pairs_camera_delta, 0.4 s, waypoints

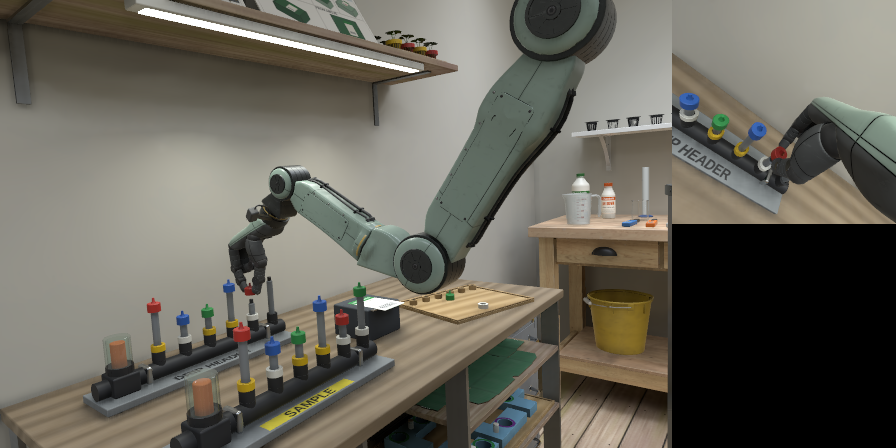R -194 139 1095, 4 99 12, -77 -5 64, 9, tips 19 36 149, 21 74 150, 8 54 76, -14 51 68. Base. Camera 378, -6 -99 -10

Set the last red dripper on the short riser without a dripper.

position x=+1 y=+13 z=+3 grip=-9 thumb thumb_x=+2 thumb_y=+12 thumb_z=-3 index index_x=+2 index_y=-12 index_z=-3 middle middle_x=+0 middle_y=-1 middle_z=+0 ring ring_x=+0 ring_y=-1 ring_z=+0 | base forward=+0 left=+0 turn_left=+0.0
